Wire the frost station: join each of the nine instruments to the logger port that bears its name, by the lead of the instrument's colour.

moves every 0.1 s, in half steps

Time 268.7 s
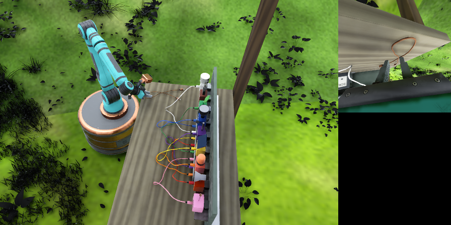C551 R468834571568565535455500589028

R585454533498512501500
R607466541498514501500
R622474546498518501500
R626478548500520500500
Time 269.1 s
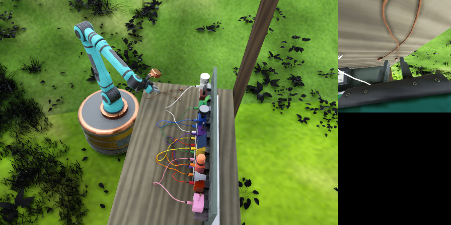C551 R485827577569566528462500593028

R628478549500520500500
R628478549501520497500
R628478549500518496500
R626482548500518493500
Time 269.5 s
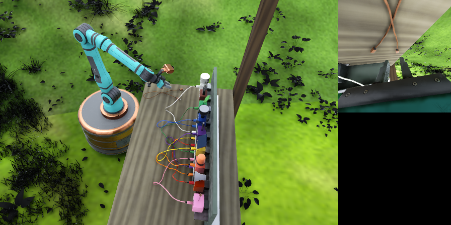C551 R508824585572566520474500596028

R611494543501516490500
R595508537503514486500
R564526526505510482500
R541536516504506481500
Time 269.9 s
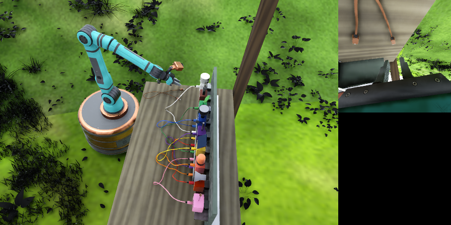C551 R526824592578561514482500598028

R516538506504504483500
R504530502501502487500
R500516500
hold
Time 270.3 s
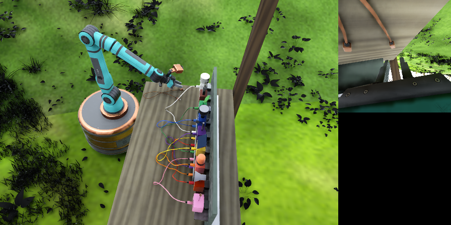C551 R528830593583555513484500599028

hold
R498498501
hold
R498500501
R498506501500502500500
R498514501500504500500
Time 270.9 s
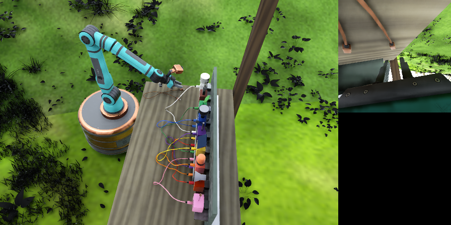C551 R528831593583554513484500599028

R497528502500508500500
R498538504500512500500
R498544504500510500500
R498540501
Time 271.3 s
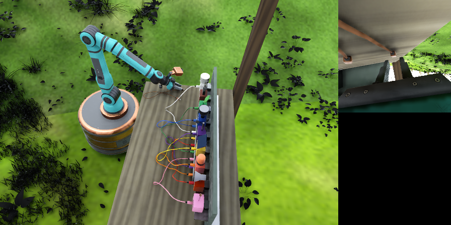C551 R528838593583554508490500600028

R498532501500502500500
R498522501
hold
hold
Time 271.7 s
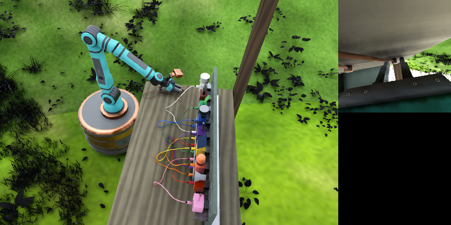C551 R528842593584554508491500600028

hold
R497498499500500500472
hold
hold
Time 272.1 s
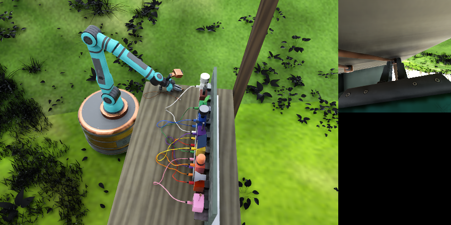C551 R528842593583554508491500600013

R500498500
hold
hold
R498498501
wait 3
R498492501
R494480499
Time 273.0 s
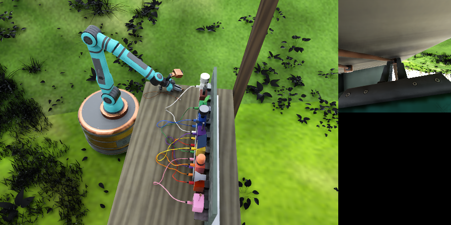C551 R528842593583555508491500600013

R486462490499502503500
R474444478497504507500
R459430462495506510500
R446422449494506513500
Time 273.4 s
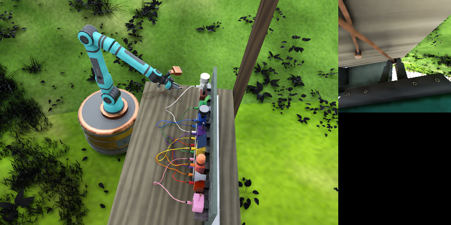C551 R524832589581558505493501600014

R436420437492506514500
R430420424491508515500
R426428414490508514500
R427436404491510513500
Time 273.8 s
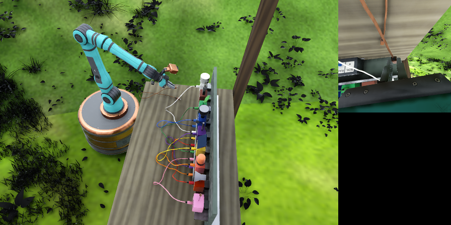C551 R512819576576565499496506600013

R429448396493508507500
R429456389493508504500
R434464385491508501500
R440468384491508501500
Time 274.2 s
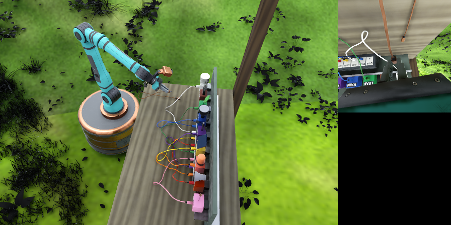C551 R500812557574566493501510600013

R462478384491508501500
R487486383493508500500
R520502383493508500500
R546512383493508500500
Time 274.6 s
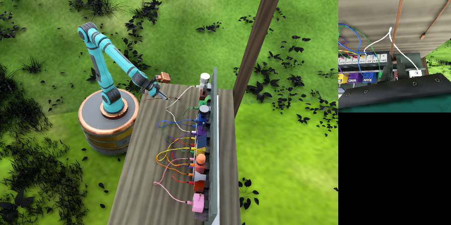C551 R498810536574566487505514599013

R567524389491508501500
R582532398491508501500
R593540412492506498500
R603546427492506495500
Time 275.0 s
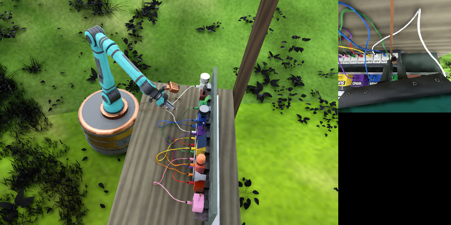C551 R513816518573566481509518598013

R608550446494504490500
R610550461493502485500
R605550476494498480500
R599550484496496479500
